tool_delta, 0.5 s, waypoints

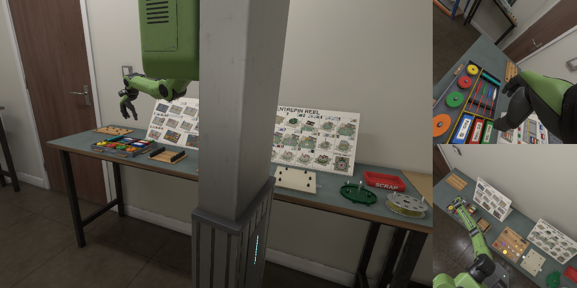R -447 274 1212, 18 97 19, -80 3 61, 62, tips 15 8 125, 24 85 126, 6 86 126, -10 41 66. Base. Camera 455, 1 32 95, 100 -3 0

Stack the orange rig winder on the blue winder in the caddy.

done
